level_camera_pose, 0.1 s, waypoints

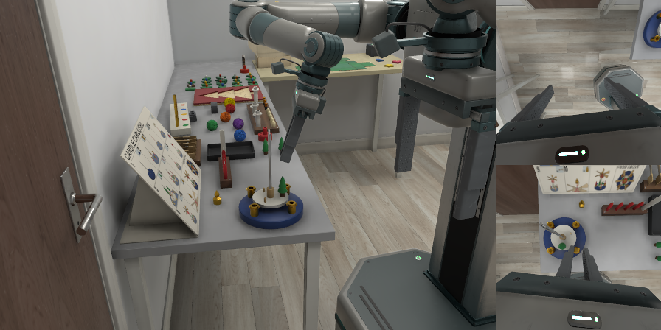R 75 410 934, -32 95 -1, 8 4 100, 22. L 242 281 518, 0 100 0, -22 0 97, 128. Base. Camera 541, -2 42 91, 100 4 0
R519603484468595499508504600022 L561570380500600500478500597128 B500500500

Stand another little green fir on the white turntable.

R518602491471596501522505597022 L561570379500600500478500597128 B501500500
